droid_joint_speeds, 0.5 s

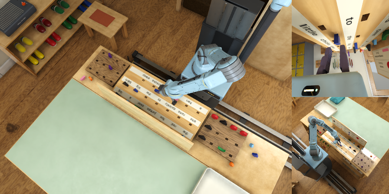R joints -44 39 -64 136 0 19 70, 406 -138 56, 0 -56 -83, 100 0 0, 22. Torso joints 390. Base. Camera 863 173 1342, -27 -26 -93, -57 82 -6

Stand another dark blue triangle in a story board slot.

[0.10, 0.05, 0.09, 0.01, 0.06, -0.10, 0.02, 0.69, 0.000, 0.000, 0.000, 0.000]
